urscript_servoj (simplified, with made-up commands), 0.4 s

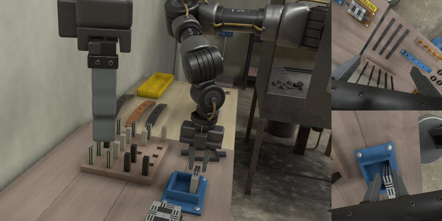R joints 91 33 -118 131 -68 -17 117, 367 -231 85, 0 0 -100, -93 38 0, 26. L joints 128 4 -130 66 -74 49 145, 613 156 406, 0 0 -100, 0 100 0, 110. Torso joints 802. Base. Camera 608 494 537, -17 -91 -36, -98 16 8
right: servoj([1.5922, 0.5744, -2.0620, 2.2893, -1.1888, -0.2924, 2.0428])
right: rq_move(195)
left: servoj([2.2317, 0.0766, -2.2667, 1.1517, -1.2957, 0.8492, 2.5257])
left: rq_move(0)
set_torso([0.802])
set_base([0.000, 0.000, 0.0000])

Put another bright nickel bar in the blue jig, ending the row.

right: servoj([1.6649, 0.5995, -2.0598, 2.3035, -1.1890, -0.2240, 2.0303])
left: servoj([2.2316, 0.0727, -2.2693, 1.1466, -1.2964, 0.8528, 2.5234])
set_base([0.000, 0.000, -0.0001])
